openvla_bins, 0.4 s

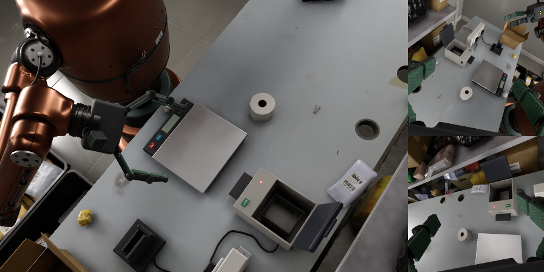R -59 16 755, 89 23 39, -26 97 1, 138. L 219 -403 743, -23 93 28, -94 -29 20, 138. Camera 1877, -13 -39 -91

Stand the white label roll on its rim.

196 106 198 124 108 121 255 128 128 128 128 128 128 255
